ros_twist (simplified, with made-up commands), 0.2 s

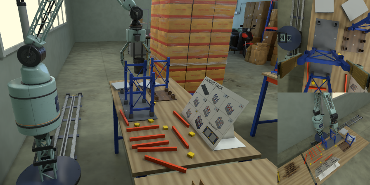R 694 -103 307, 0 0 -100, 100 -8 0, 157. Base. Camera 294 -1469 658, 28 89 -37, 96 -29 1

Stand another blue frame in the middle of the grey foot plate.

twist: {linear: {x: 0.001, y: 0.000, z: -0.065}, angular: {x: 0.00, y: 0.00, z: 0.00}}
gripper: {position: 0.147}
cmd_vel: {linear: {x: 0.000, y: 0.000}, angular: {z: 0.00}}
